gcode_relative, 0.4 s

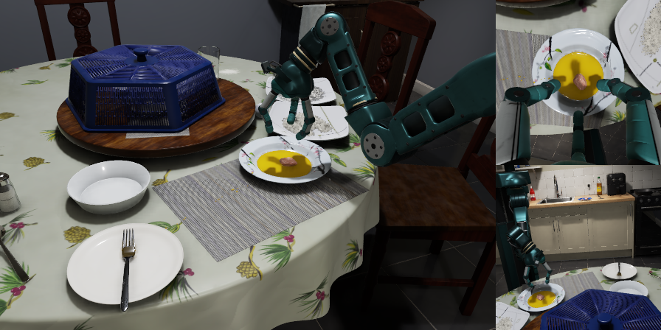R 506 -193 114, 7 -3 -100, -80 -60 -4, 66, tips 0 -41 153, 36 21 152, -36 21 152. Camera 225 662 549, 35 -78 -52, -91 -42 2

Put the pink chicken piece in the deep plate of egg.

M2
